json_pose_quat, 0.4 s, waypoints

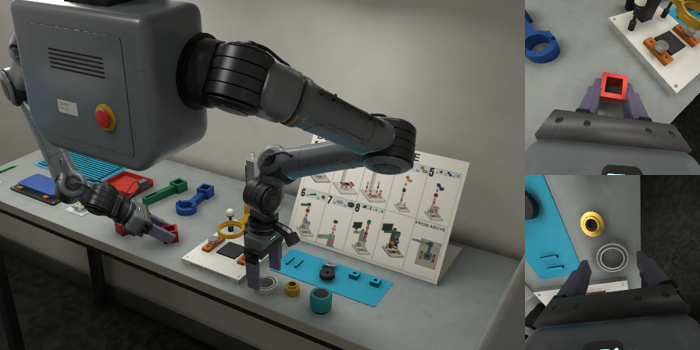R 250 -143 39, 0 0 -100, -100 -1 0, 82. L 298 199 17, 58 -53 -62, -67 -74 0, 40. Base. Camera -789 -844 914, 74 50 -44, 55 -83 -2
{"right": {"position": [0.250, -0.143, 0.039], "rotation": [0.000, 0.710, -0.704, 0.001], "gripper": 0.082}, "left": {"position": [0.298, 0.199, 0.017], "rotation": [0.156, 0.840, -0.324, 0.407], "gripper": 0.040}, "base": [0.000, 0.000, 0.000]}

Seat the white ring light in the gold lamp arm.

{"right": {"position": [0.250, -0.143, 0.019]}, "left": {"position": [0.308, 0.186, 0.059], "rotation": [0.169, 0.829, -0.352, 0.402], "gripper": 0.029}}
